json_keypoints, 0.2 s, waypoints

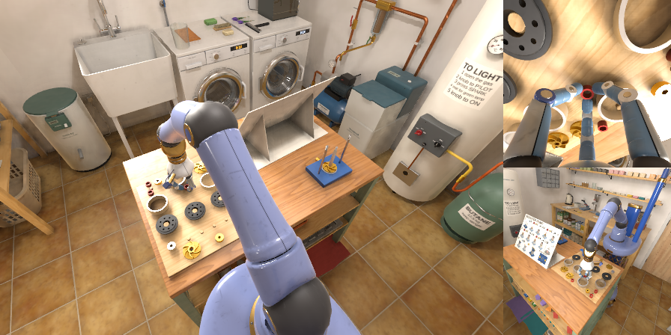R 609 62 24, 0 1 -100, 96 28 0, 19, tips 0 -17 147, 15 9 147, -15 9 147. Base. Head -29 49. Camera 9 114 754, 58 -32 -75, -48 -88 0
{"arm": {"points": [609.2, 61.2, 143.7, 590.3, 56.5, 23.7, 627.7, 67.6, 23.7], "thumb": [0.0, -16.8, 147.1], "index": [15.5, 9.0, 146.9], "middle": [-15.4, 9.2, 146.9]}, "base": [0.0, 0.0, 0.000], "head": [-0.499, 0.849]}

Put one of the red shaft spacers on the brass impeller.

{"arm": {"points": [609.2, 61.2, 143.8, 598.5, 58.9, 23.8, 619.5, 65.1, 23.8], "thumb": [0.0, -10.8, 147.1], "index": [10.5, 6.0, 147.0], "middle": [-10.4, 6.2, 146.9]}, "base": [0.1, 0.1, 0.000]}
